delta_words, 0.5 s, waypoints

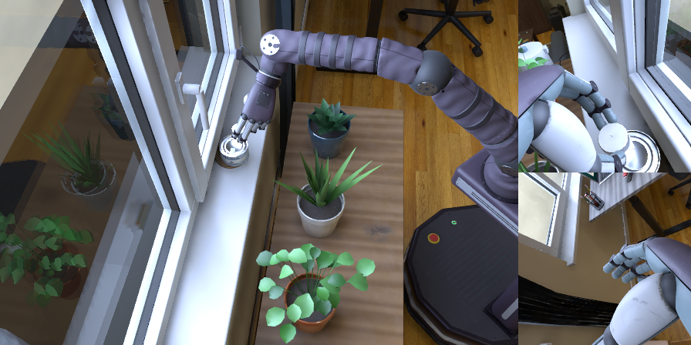R 556 937 1287, -96 28 7, 19 43 88, 114, tips 15 -24 137, 21 109 141, 4 109 141, -13 110 136, -28 111 118. L -110 1064 885, -40 92 5, 14 0 99, 32, tips 14 -17 140, 23 -64 140, 6 -63 140, -9 -35 59, -23 -34 53. Camera 1437, -4 82 57, 100 5 0

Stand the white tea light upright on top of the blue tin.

R right 1 tipaway 0 L left 23 down 32 away 8 cw 2 tipleft 1 close 15t500496499i500502500m500504498r500501501l500500500
